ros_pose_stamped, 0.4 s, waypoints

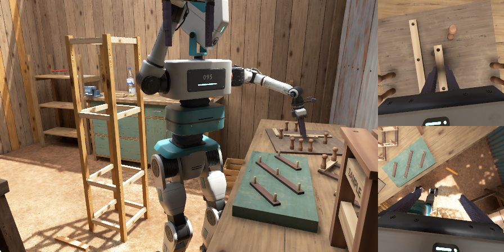R 406 -241 544, 0 0 -100, 0 -100 0, 128. L 192 652 44, 16 20 -97, 79 -62 0, 25. Base. Camera 1126 -659 515, -83 48 -27, 50 87 -1
right_pose: {position: {x: 0.4056, y: -0.2409, z: 0.5436}, orientation: {x: 1.000, y: 0.000, z: 0.000, w: 0.000}}
right_gripper: {position: 0.1280}
left_pose: {position: {x: 0.1924, y: 0.6519, z: 0.0439}, orientation: {x: -0.891, y: -0.434, z: -0.118, w: 0.057}}
left_gripper: {position: 0.0248}
base: {forward: 0.0000, left: 0.0000, turn_left: 0.000}

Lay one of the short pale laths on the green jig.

right_pose: {position: {x: 0.4053, y: -0.2414, z: 0.5436}, orientation: {x: 1.000, y: 0.000, z: 0.000, w: 0.000}}
left_pose: {position: {x: 0.2087, y: 0.6265, z: 0.1185}, orientation: {x: -0.921, y: -0.366, z: -0.123, w: 0.049}}
left_gripper: {position: 0.0000}
base: {forward: -0.0002, left: 0.0000, turn_left: 0.000}
